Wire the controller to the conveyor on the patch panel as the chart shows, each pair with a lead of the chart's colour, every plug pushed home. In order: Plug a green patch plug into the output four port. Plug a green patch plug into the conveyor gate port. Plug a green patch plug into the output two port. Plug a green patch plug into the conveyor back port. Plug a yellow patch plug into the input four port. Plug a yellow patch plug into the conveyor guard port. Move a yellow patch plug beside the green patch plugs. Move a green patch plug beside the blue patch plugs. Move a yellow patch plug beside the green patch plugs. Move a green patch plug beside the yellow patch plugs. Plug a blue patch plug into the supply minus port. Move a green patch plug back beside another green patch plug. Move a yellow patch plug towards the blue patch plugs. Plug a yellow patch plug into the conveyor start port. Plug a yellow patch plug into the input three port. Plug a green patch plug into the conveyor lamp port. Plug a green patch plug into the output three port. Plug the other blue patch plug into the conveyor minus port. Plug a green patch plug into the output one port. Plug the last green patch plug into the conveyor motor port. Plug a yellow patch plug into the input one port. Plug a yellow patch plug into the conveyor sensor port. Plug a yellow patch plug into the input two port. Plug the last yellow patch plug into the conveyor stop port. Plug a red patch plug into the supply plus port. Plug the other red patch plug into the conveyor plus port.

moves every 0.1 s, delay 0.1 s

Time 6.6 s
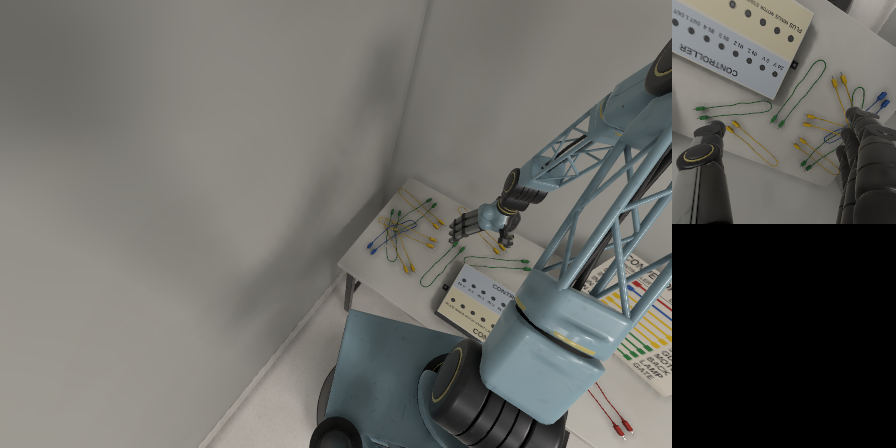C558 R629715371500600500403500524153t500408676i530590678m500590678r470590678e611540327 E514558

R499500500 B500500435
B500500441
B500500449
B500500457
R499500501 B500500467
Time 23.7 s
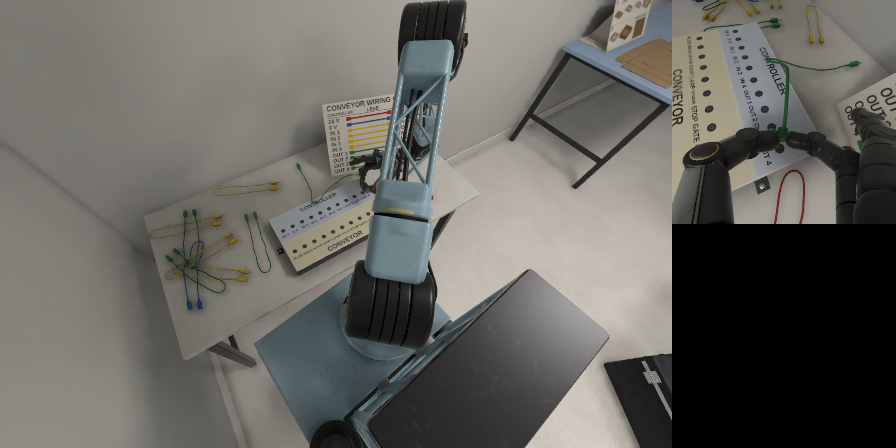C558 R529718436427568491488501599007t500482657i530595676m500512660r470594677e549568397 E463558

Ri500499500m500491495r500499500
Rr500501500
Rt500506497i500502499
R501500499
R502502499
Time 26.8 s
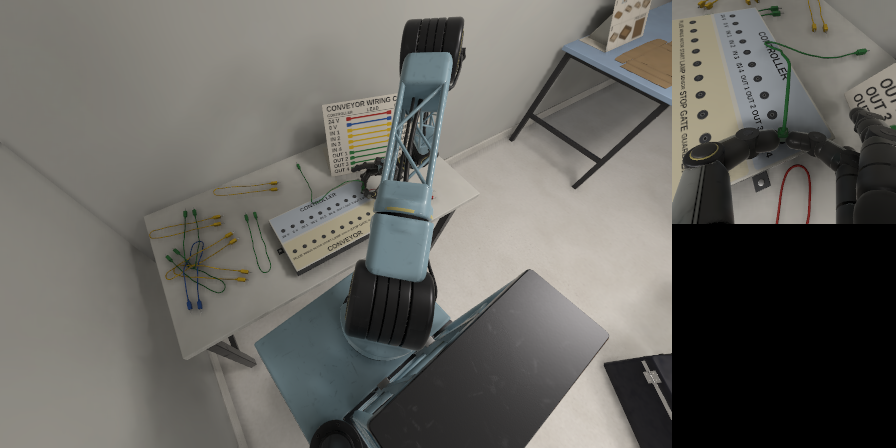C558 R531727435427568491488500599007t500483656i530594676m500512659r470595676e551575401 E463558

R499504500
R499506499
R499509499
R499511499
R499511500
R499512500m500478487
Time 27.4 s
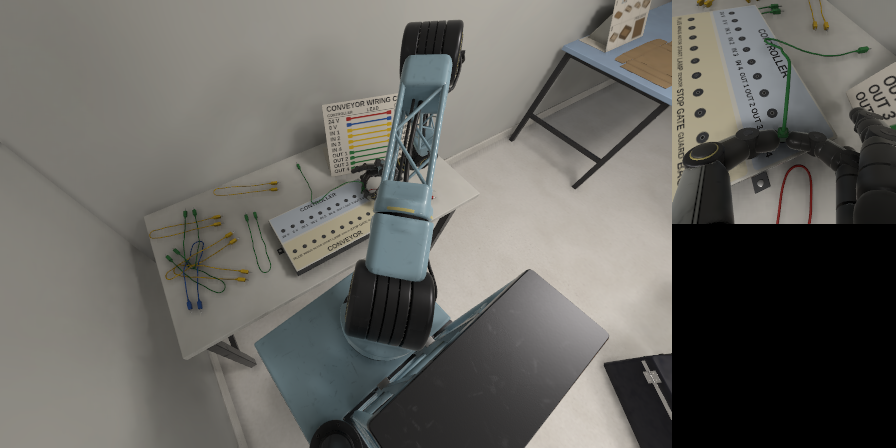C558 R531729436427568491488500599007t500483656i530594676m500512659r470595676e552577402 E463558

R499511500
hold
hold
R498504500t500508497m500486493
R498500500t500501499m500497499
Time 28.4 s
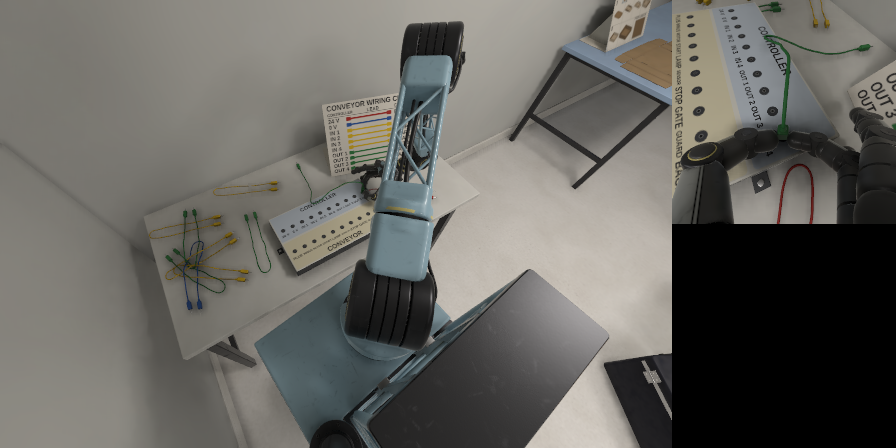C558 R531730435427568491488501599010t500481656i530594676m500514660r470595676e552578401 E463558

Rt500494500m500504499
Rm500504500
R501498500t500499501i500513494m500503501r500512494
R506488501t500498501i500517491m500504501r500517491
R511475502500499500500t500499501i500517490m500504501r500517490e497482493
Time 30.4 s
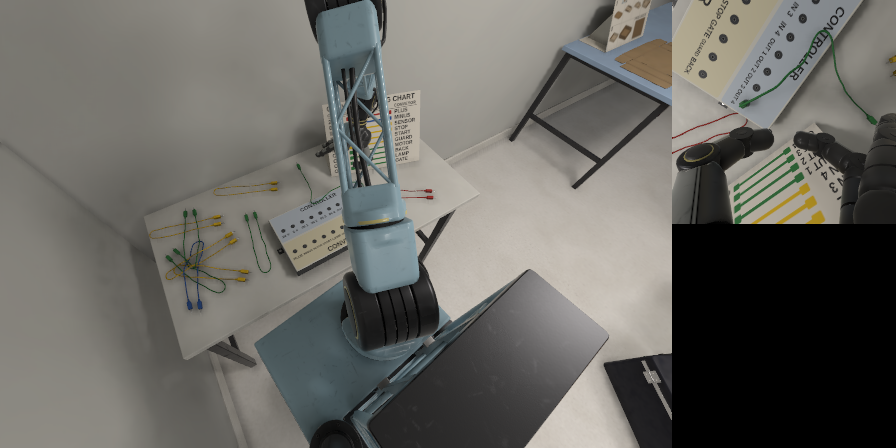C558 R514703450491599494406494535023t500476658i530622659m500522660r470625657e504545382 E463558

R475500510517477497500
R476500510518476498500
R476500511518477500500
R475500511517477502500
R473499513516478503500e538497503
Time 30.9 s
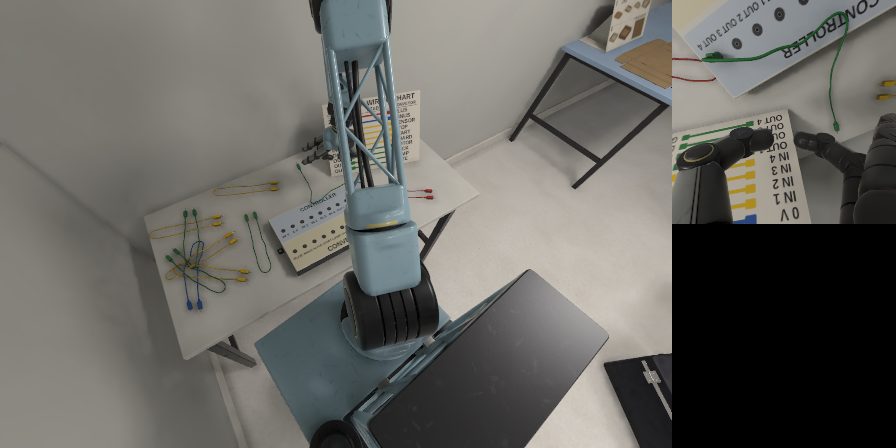C558 R501703456490597521401492491023t500476658i530622659m500522660r470625657e511539378 E463558

R465499518515480504500e535503507
R455500523513483505500
R448501527508489504500
R446504530
R445515529
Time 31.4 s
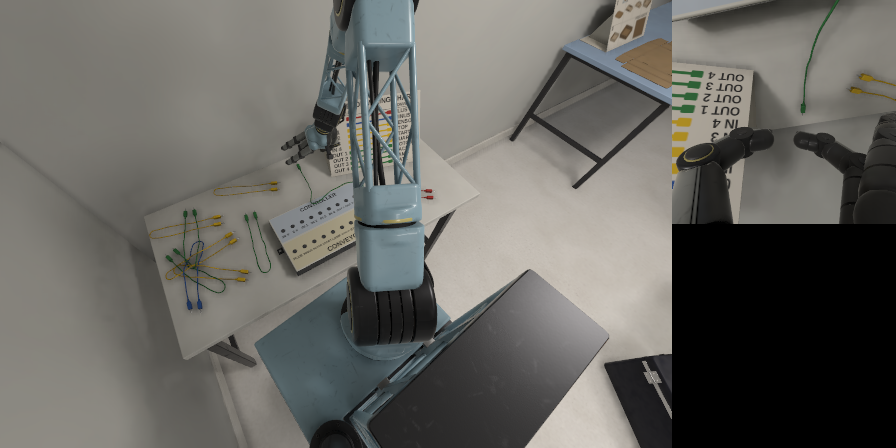C558 R478704469479592534407491466023t500476658i530622659m500522660r470625657e513544383 E463558

R449528527
R463544521
R476555515
R488553508
R496542503
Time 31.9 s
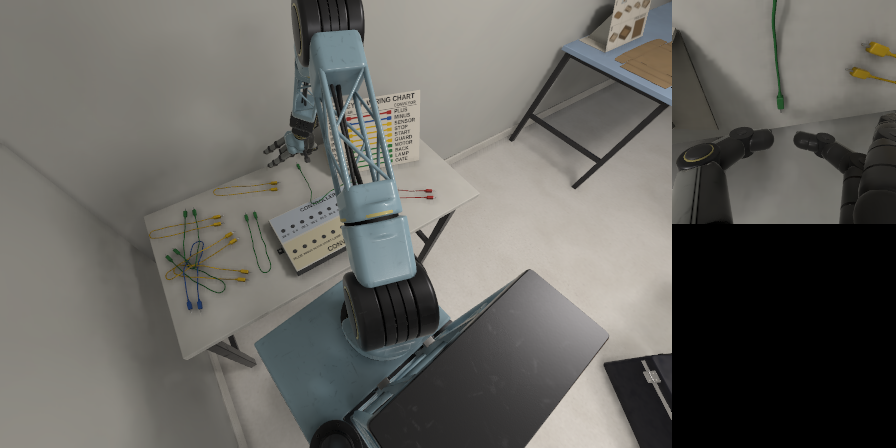C558 R460725478479592533406491466023t500476658i530622659m500522660r470625657e499565395 E463558

R500524500
hold
hold
hold
hold
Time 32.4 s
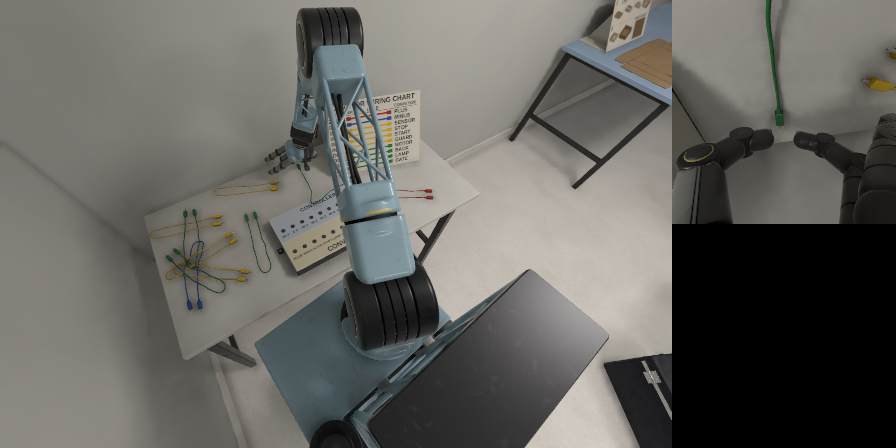C558 R460731479478592534406491466023t500476658i530622659m500522660r470625657e500570398 E463558

hold
hold
hold
R501500500
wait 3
R500504500505499501500
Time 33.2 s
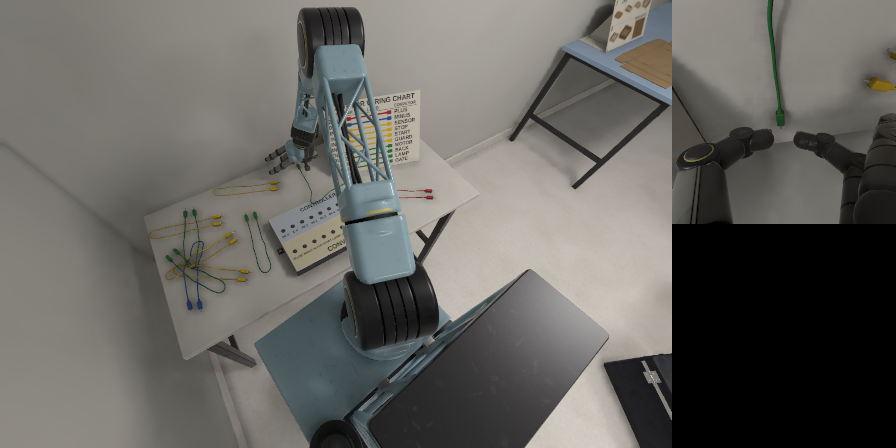C558 R460731478478592534406491466023t500476658i530622659m500522660r470625657e500570398 E463558

R501508500510498503500
R503511501513498505500
R502511502515497506500e558525517
R501511502516497507500e551529515
R499510501514497507500
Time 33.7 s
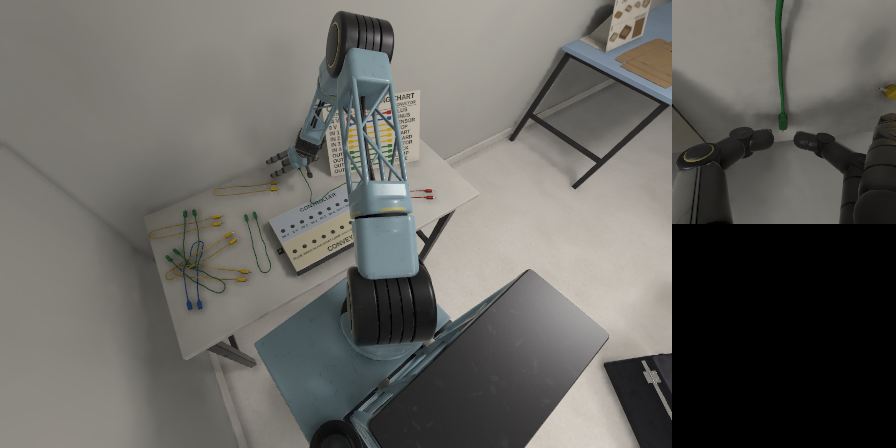C558 R461736479472582550408492461023t500476658i530622659m500522660r470625657e521579404 E463558

R500508501511498506500
R500507501507499503500
R500507500
R499507499
R501506499t500503500i500502498m500498500
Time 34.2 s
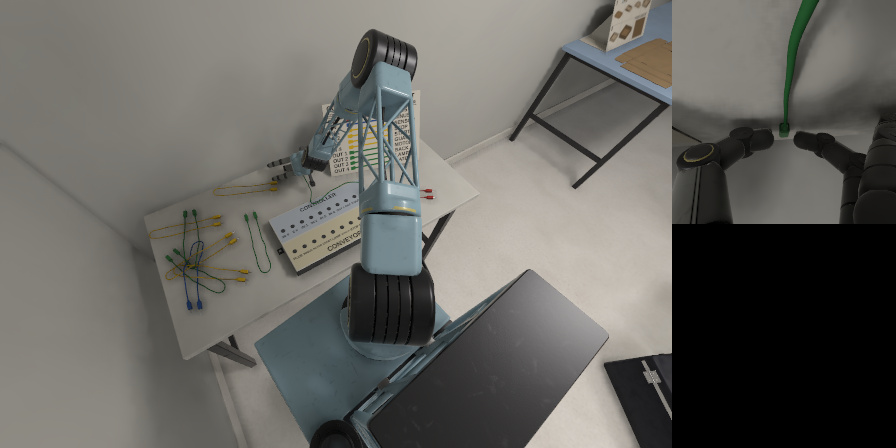C558 R461739480466573559410492458023t500476658i530623659m500522660r470625657e530587407 E463558

R501506499t500505500m500495500
R500506499
Rt500504500m500495500
Rt500503500m500495500
Rm500495500
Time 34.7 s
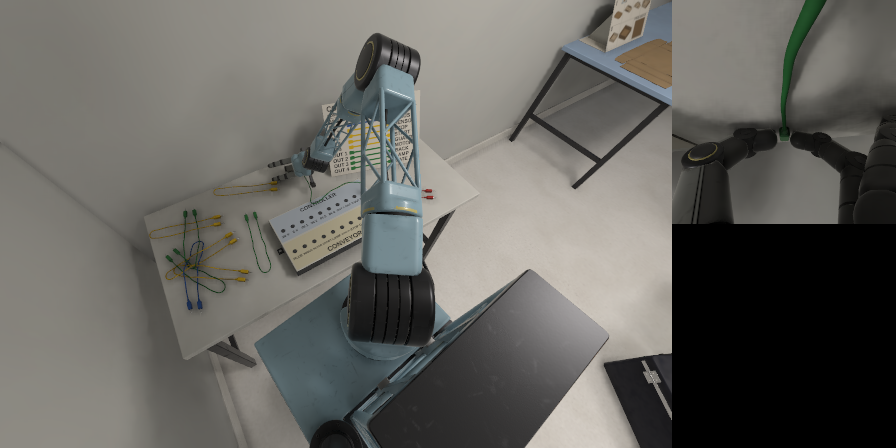C558 R461740480465573559410490458013t500480657i530624658m500517660r470625657e531588408 E463558

Rt500503501m500495500
Rt500502499m500495497r500499501
Rt500507496i500496503m500487492r500496504
R499505499t500511493i500493506m500479486r500492506
Rt500512493i500489509m500479486r500492507
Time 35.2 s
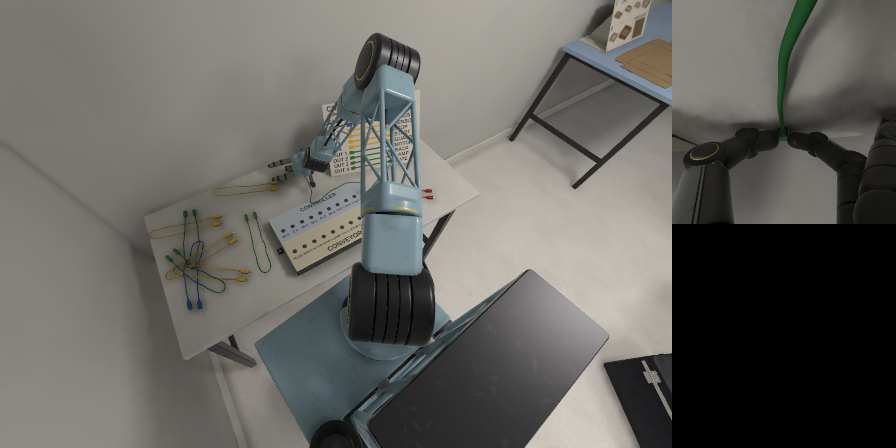C558 R461740480465573559410490458008t500482657i530623658m500513659r470623659e532589408 E463558

Rt500513493i500488509m500478487r500492506
Ri500488509r500492506
Rt500513493i500488509r500492506
Rr500497502
R504496500
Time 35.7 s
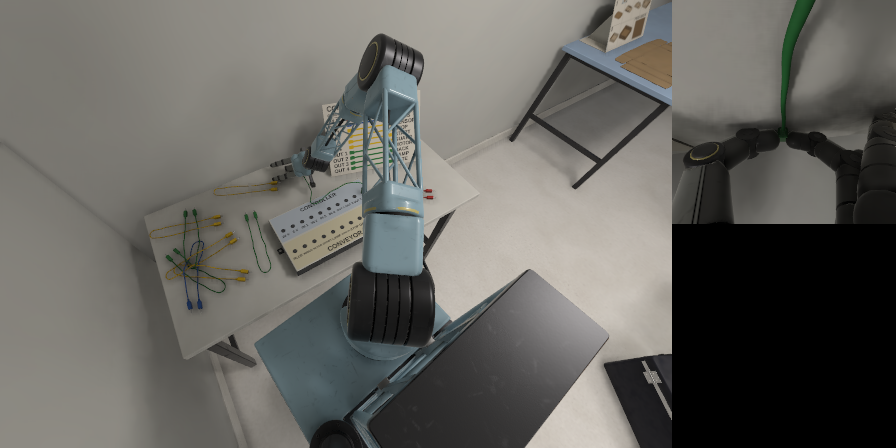C558 R460740480463573557410488458007t500483657i530619662m500512660r470608671e533589408 E463558

R506484497
R508466491502500496500i500492506r500498501e492461487
R508449485500499496500e497446479
R512444481496496495500r500497502e501439473
R515450479491492493500r500496502e498439469
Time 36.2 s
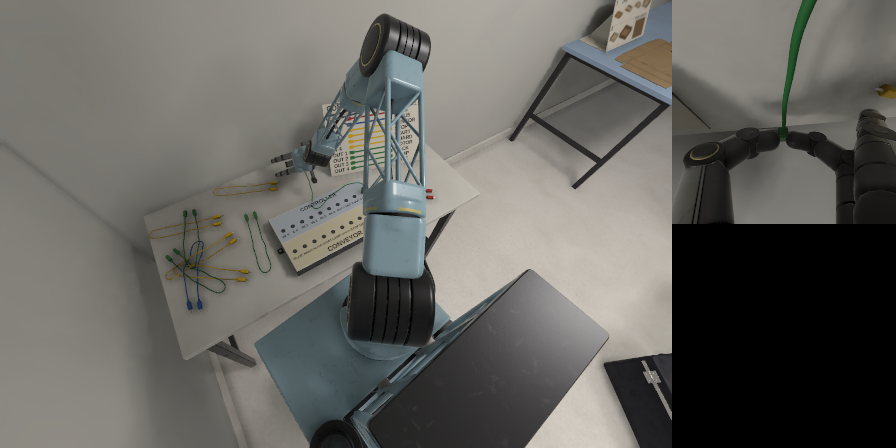C558 R464724475465574557410491457007t500483657i530606672m500512660r470606671e534569400 E463558

R520458480488489491500
R525465481485486488500
R530472481483484486500r500497501
R534479483483483485500
R539486484484482484500r500496502
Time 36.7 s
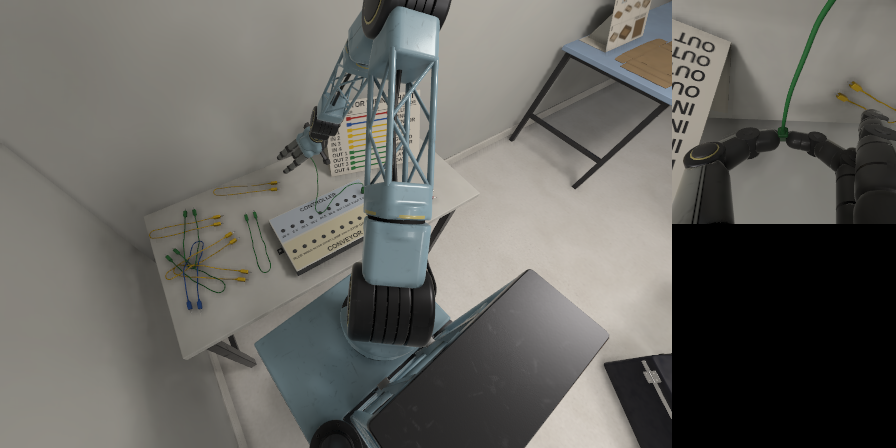C558 R476706464471590531421496439007t500483657i530607671m500512660r470601674e530547386 E463558

R544491485486481484500r500495502
R547494485489480484500e493493495
R551497486491479486500e498496497
R552498485493478487500e505497497
R555499485494478488500e512496496
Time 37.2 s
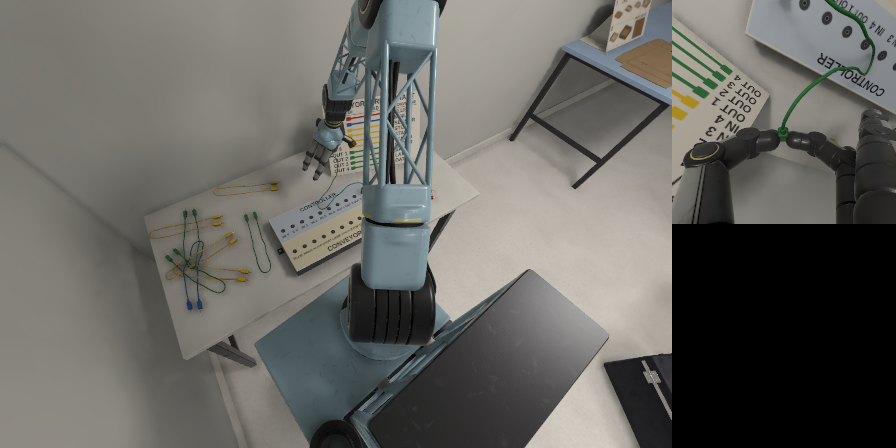C558 R500703456489599506447500415007t500483657i530607671m500512660r470595676e530543383 E463558

R556498483496477490500e515494495
R555499481497476491500
R554499479498476492500
R550499478498476491500
R545499475499476490500t500514493m500477486r500499500e513490488
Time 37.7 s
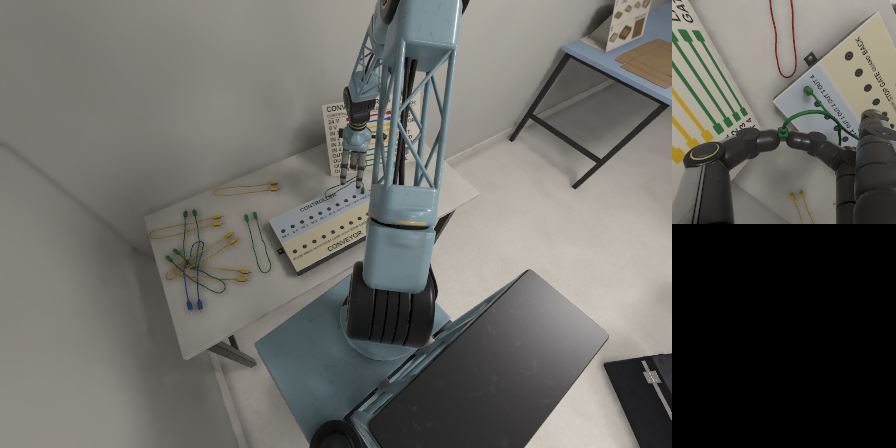C558 R528702446505600500487501401007t500483657i530607671m500512660r470595676e539539379 E463558

R537500473499476488500e506489488
R528500472500477487500e491488489
R518499474502480486500e476487490
R510500475503482485500e467489492
R504499477504485486500e462491494
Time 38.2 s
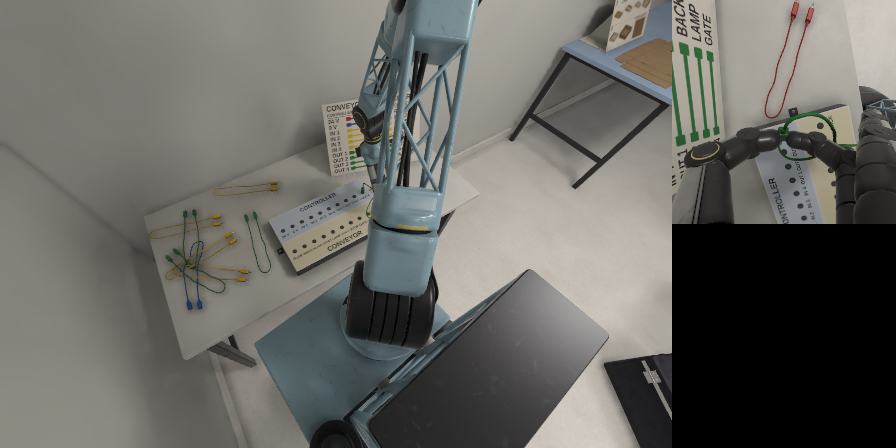C558 R544702433524597507528500404006t500483657i530607671m500513660r470594676e534533373 E463558

R500500480504488487500e459494495
R497500482505490488500e461497496
R495500482505491488500e462499497
R493500481506491488500e460501498
R490500481507491488500
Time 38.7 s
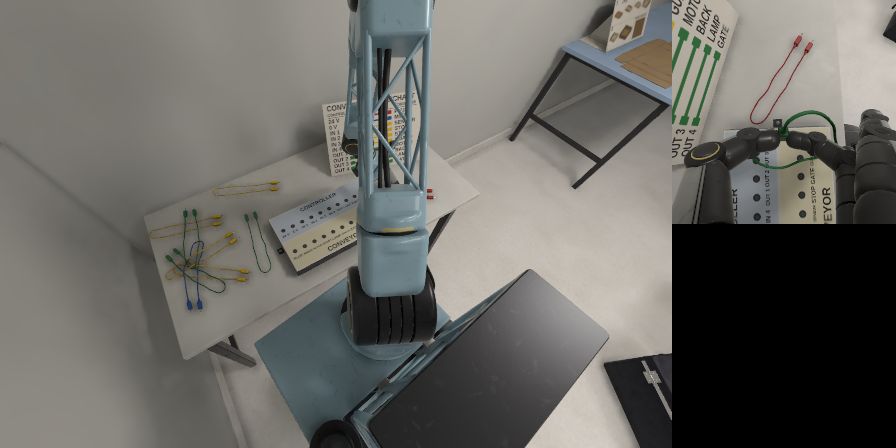C558 R544702423541589521547499412006t500483657i530607671m500513660r470594676e515531371 E463558

R488501479508490487500
R483501475510489485500
R478501472511488485500
R476501475511490487500
R481500481508493491500
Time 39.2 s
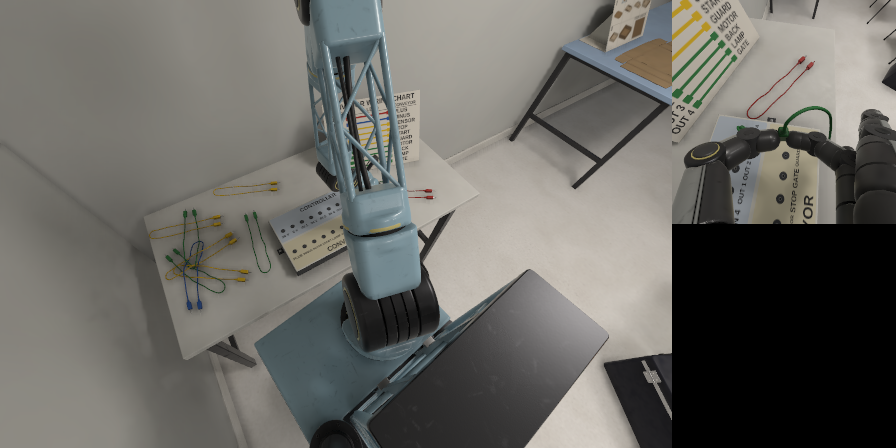C558 R536702411553572544564499423006t500483657i530607671m500513660r470594676e497537373 E463558

R490501490505497495500
Rt500513493m500479487
Rt500509495i500499500m500484491r500498501
Rt500507497m500488494
Ri500501499r500499501
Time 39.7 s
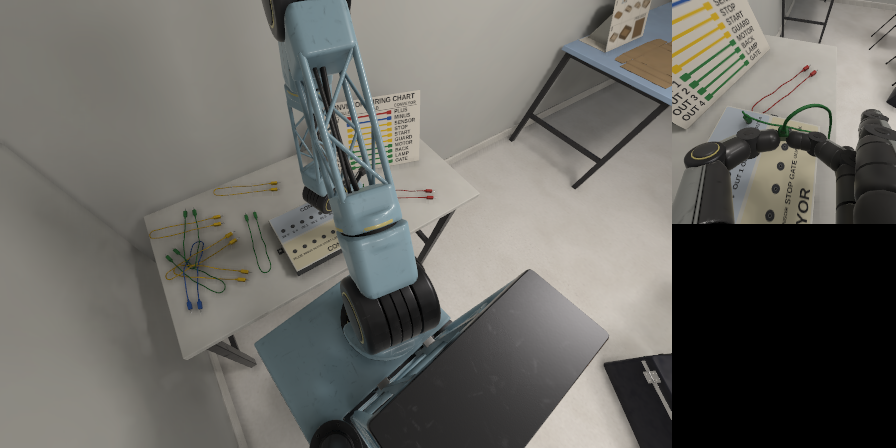C558 R532702408556566550567500426007t500483657i530605672m500513660r470594676e492541374 E463558

hold
R498500498r500501500
R491501492499500500500
R484507486
R484525486499501501500e486523515
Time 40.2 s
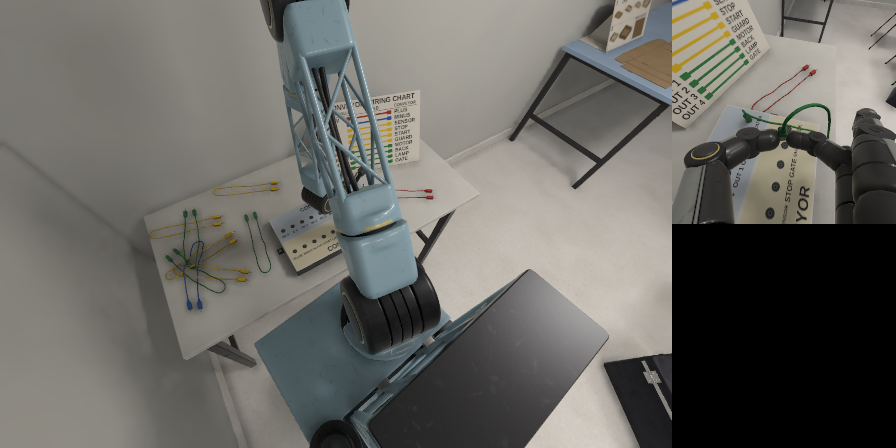C558 R530703406556566550567500426007t500483658i530602674m500513661r470594677e488541374 E463558

R488541490499501502500e486539528
R495541496t500508496i500506496m500487492r500501500e489541529
R498530498t500509495m500484491
R500515498t500511494m500482489
Rt500510495i500505497m500484490r500499500
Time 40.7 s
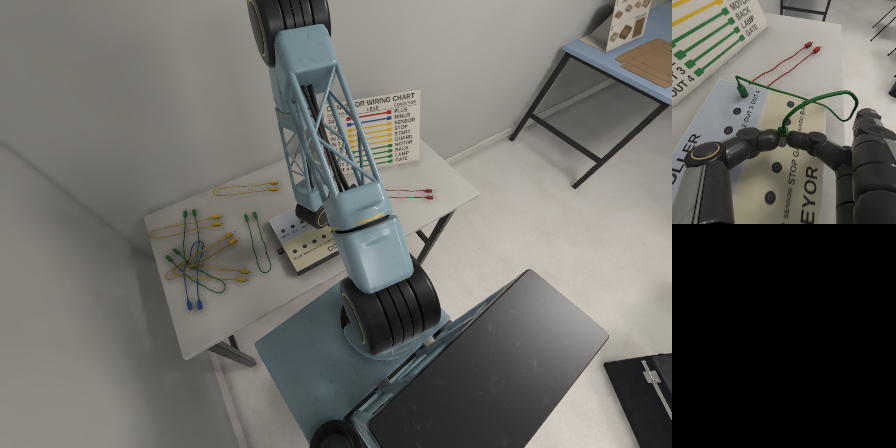C558 R526719402555568549566500425007t500483658i530603673m500513661r470595677e483558385 E463558

Rt500507496i500504497m500488493
R500500500
hold
Ri500497501
Ri500495503
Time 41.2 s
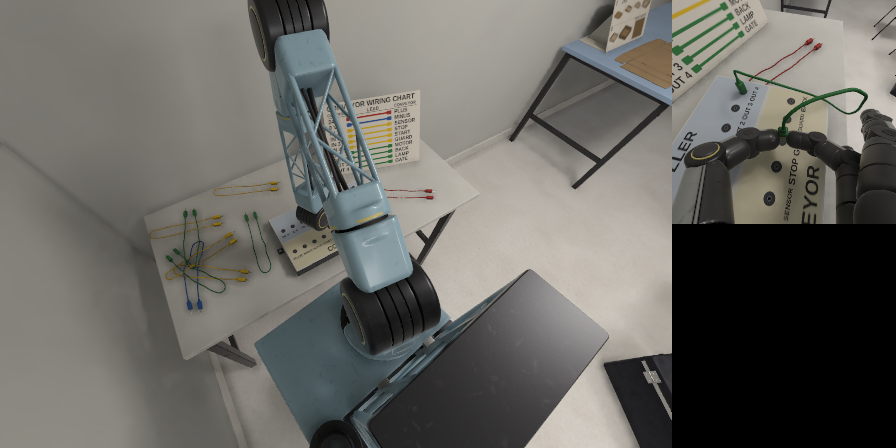C558 R526720402555568549566500425007t500483658i530606671m500513661r470594677e483558385 E463558

R501502500i500494503
R501505501i500494503
R501506501
R500505501i500496501
R500505500
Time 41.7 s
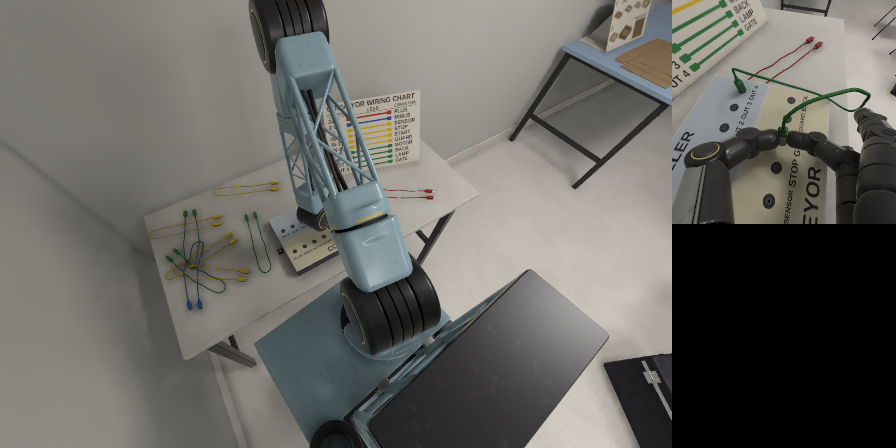C558 R526722402555568549566500425007t500483658i530598675m500513661r470594677e483561386 E463558

R500505500t500507497i500497501r500501500
R500504500
R500503500
R500503500
R500503500
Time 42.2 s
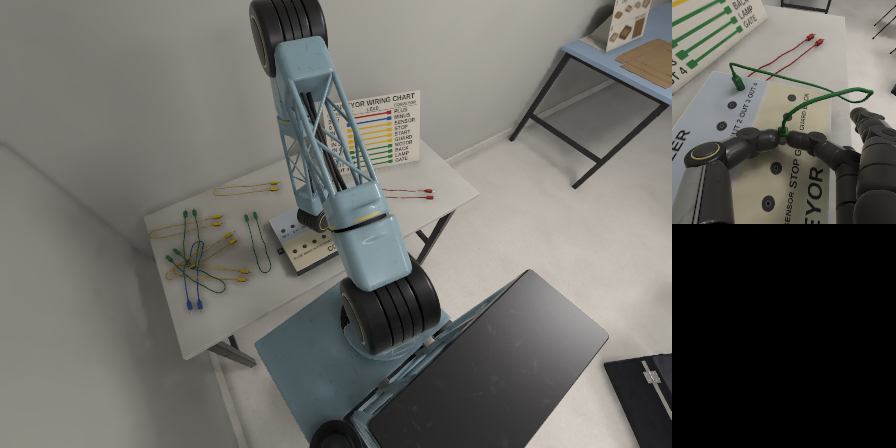C558 R526724402555568549566500425007t500483658i530595676m500513661r470595677e482563388 E463558

R500502500
R500502500
R500503500
R500503500
R500503500
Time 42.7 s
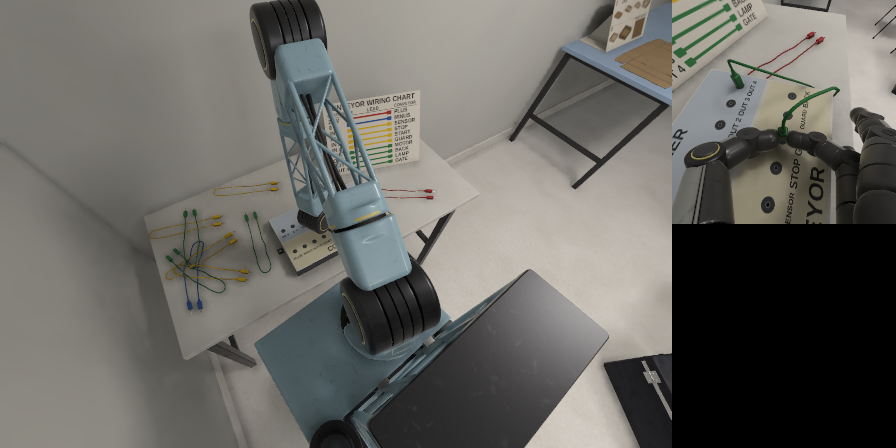C558 R526725402555568549566500425007t500483658i530595676m500513661r470595677e482564388 E463558

R500504500t500508496m500487492
R501504501t500509495m500484491
R501504501t500511494m500482489
R501504500t500512494m500480488
Rt500513493m500478487
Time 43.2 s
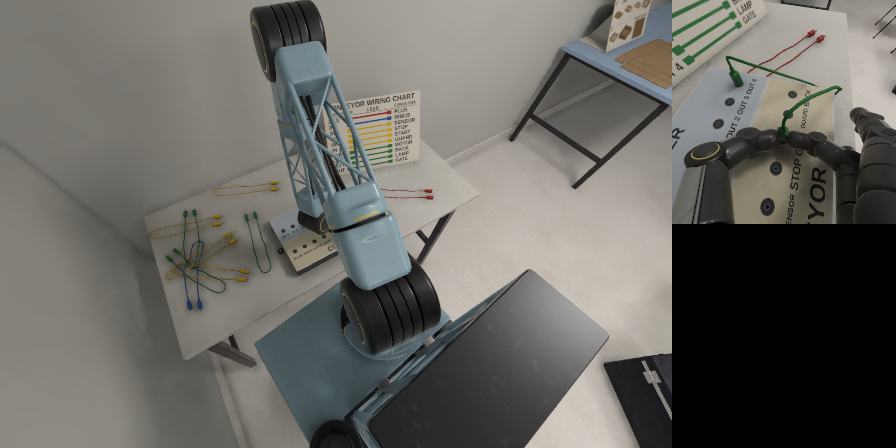C558 R526727402555568549566500425007t500483657i530595676m500513660r470595677e482566389 E463558

R500500500t500515492m500476485
hold
hold
Rt500514492
hold
